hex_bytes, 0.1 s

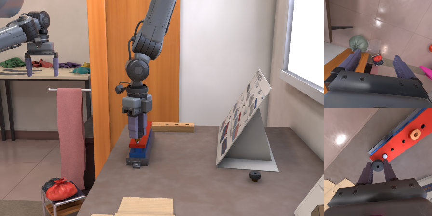R -78 359 1073, -1 100 0, 55 0 83, 32. L -481 217 1406, 0 100 0, -100 0 -5, 94. Base. Camera 466, 0 25 97, 100 0 0

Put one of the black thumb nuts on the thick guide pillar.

7F77FE81D800800800FE5800800800800800800000800800800
